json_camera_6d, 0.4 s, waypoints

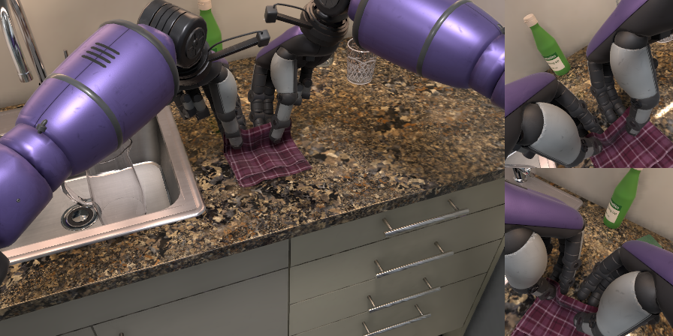R 40 -88 1091, -12 93 35, -38 -37 85, 24, tips 26 57 217, 41 107 219, 11 107 219, -18 71 116, -37 68 104. L -39 -72 1075, 28 77 57, 15 55 -82, 0, tips 26 -68 218, 42 -91 220, 11 -94 219, -17 -75 98, -39 -73 89. Camera 713, -4 -74 -67
{"right": {"position": [0.040, -0.088, 1.091], "rotation": [-0.917, 0.025, -0.398, -0.379, -0.366, 0.850], "gripper": 0.024, "thumb": [0.026, 0.057, 0.217], "index": [0.041, 0.107, 0.219], "middle": [0.011, 0.107, 0.219], "ring": [-0.018, 0.071, 0.116], "little": [-0.037, 0.068, 0.104]}, "left": {"position": [-0.039, -0.072, 1.075], "rotation": [0.947, -0.320, -0.037, 0.155, 0.554, -0.818], "gripper": 0.000, "thumb": [0.026, -0.068, 0.218], "index": [0.042, -0.091, 0.220], "middle": [0.011, -0.094, 0.219], "ring": [-0.017, -0.075, 0.098], "little": [-0.039, -0.073, 0.089]}}

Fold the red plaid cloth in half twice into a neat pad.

{"right": {"position": [0.030, -0.087, 1.090], "rotation": [-0.918, 0.009, -0.397, -0.374, -0.358, 0.856], "gripper": 0.024, "thumb": [0.026, 0.057, 0.218], "index": [0.041, 0.108, 0.219], "middle": [0.011, 0.108, 0.219], "ring": [-0.018, 0.071, 0.115], "little": [-0.036, 0.068, 0.105]}, "left": {"position": [-0.038, -0.072, 1.075], "rotation": [0.947, -0.319, -0.037, 0.154, 0.553, -0.819], "gripper": 0.000, "thumb": [0.029, -0.088, 0.212], "index": [0.039, -0.081, 0.216], "middle": [0.010, -0.086, 0.216], "ring": [-0.018, -0.076, 0.097], "little": [-0.038, -0.073, 0.090]}}
